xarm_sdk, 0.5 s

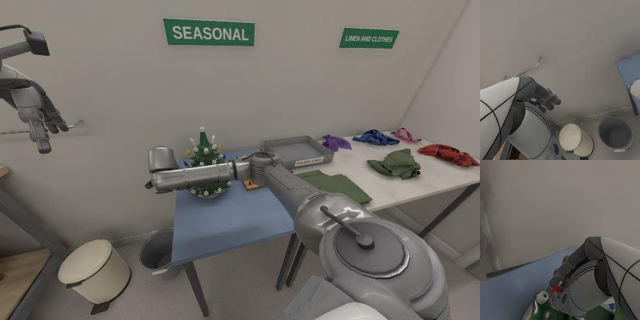R 734 -178 117, 4 -43 -90, 99 10 -1, 5, tips 17 39 134, 26 61 136, 6 59 135, -11 45 65. L 628 73 443, 0 0 -100, -100 0 0, 104, tips 9 10 133, 25 -112 135, 6 -113 135, -11 -113 131. Base. Head -37 33. Camera 128 -54 591, 66 -51 -55, -61 -80 0
right.set_servo_cartesian([734.3, -177.8, 117.4, -179.5, 25.6, 96.2])
right.set_gripper_position(42)
right.move_thumb(16.6, 38.7, 134.2)
right.move_index(25.7, 61.2, 135.7)
right.move_middle(6.4, 59.0, 135.4)
right.move_ring(-10.9, 44.9, 65.0)
left.set_servo_cartesian([628.4, 73.1, 443.5, 179.9, 0.1, -90.0])
left.set_gripper_position(850)
left.move_thumb(8.8, 9.9, 133.1)
left.move_index(24.9, -112.5, 134.8)
left.move_middle(6.5, -112.6, 135.3)
left.move_ring(-11.4, -113.2, 131.3)
base.move(0.0, 0.0, 0.0)
head.move(-37.3, 32.9)

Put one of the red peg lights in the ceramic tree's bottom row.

right.set_servo_cartesian([737.7, -181.7, 105.0, -175.1, 26.0, 96.0])
right.set_gripper_position(0)
right.move_thumb(15.6, 41.9, 133.2)
right.move_index(24.9, 57.2, 134.5)
right.move_middle(6.4, 58.9, 135.4)
right.move_ring(-10.9, 44.9, 65.1)
left.set_servo_cartesian([628.6, 73.4, 443.4, 179.9, 0.1, -90.0])
base.move(0.1, 0.0, 0.0)
